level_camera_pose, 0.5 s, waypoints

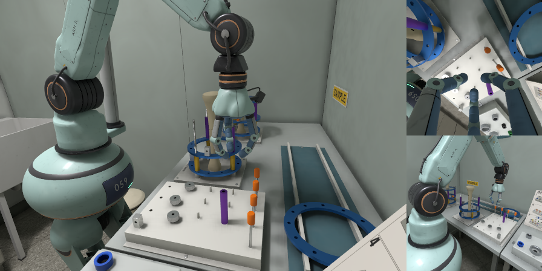R 58 211 487, -1 100 2, 11 2 -99, 29, tips 0 -22 147, 19 11 146, -19 11 147. Base. Camera 349, -2 33 94, 100 6 0
R515553372499600502511502401029t500500500i500500500m500500500 B500500500

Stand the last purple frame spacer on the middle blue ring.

R507561351500600500497500400028
